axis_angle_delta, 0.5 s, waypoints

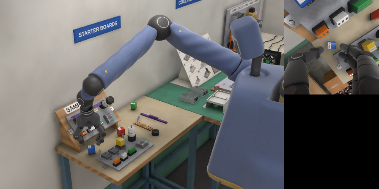R 702 323 85, 10 -14 -99, -67 -75 4, 47, tips 0 -36 176, 15 34 178, -15 34 178. Camera -344 1392 1069, 51 -74 -45, -83 -56 -1

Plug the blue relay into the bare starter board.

position: 0.6 -0.8 -4.2; rotation: 0.38 -0.62 0.68 0.6; gripper: 4.7; thumb: 0.0 0.0 0.0; index: 0.0 0.0 0.0; middle: 0.0 0.0 0.0
